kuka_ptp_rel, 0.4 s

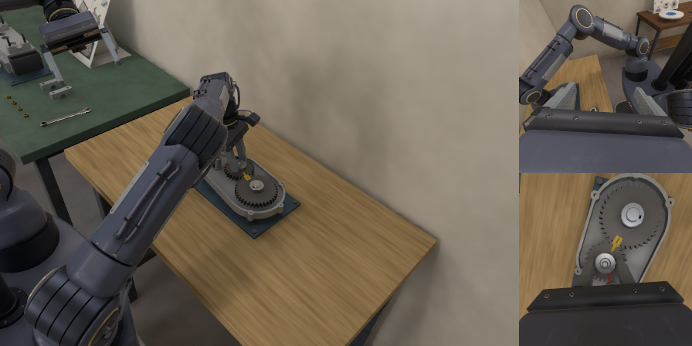R joints -19 63 18 58 -51 82 116, 590 -15 80, 11 -27 -96, -94 -35 -1, 38. L joints -18 -3 -27 96 38 102 64, 320 172 371, -15 -87 -47, -95 26 -18, 110. Torso joints 505. Base. Camera 14 -620 814, 54 50 -68, 71 -70 6

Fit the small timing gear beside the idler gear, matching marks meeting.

R: PTP_REL {A1 -0.04, A2 0.16, A3 -0.02, A4 -0.23, A5 -0.01, A6 0.05, A7 -0.06}
R: GRIP(63.6)
L: PTP_REL {A1 0.03, A2 0.07, A3 -0.04, A4 -0.03, A5 0.06, A6 0.05, A7 -0.02}
L: GRIP(70.0)
